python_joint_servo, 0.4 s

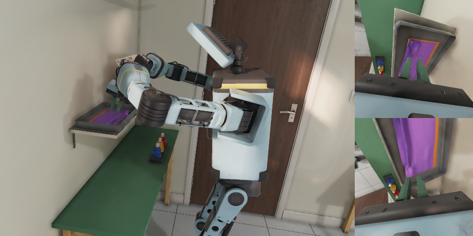R joints 105 13 -80 85 74 -103 157, 517 -48 450, 36 -14 -92, 93 6 36, 16. L joints 105 37 -82 98 86 -82 -27, 522 137 450, 36 -21 -91, 93 6 35, 16. Torso joints 520. Base. Camera 118 1177 804, 11 -94 -33, -99 -14 9
right.servo_j([1.833, 0.227, -1.398, 1.486, 1.290, -1.800, 2.732])
right.gripper.move(0.016)
left.servo_j([1.841, 0.652, -1.423, 1.705, 1.507, -1.423, -0.476])
left.gripper.move(0.016)
torso.move(0.520)
base.move(0.000, 0.000, 0.000)

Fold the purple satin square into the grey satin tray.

right.servo_j([1.839, 0.233, -1.388, 1.496, 1.289, -1.796, 2.719])
left.servo_j([1.854, 0.651, -1.419, 1.715, 1.505, -1.438, -0.455])
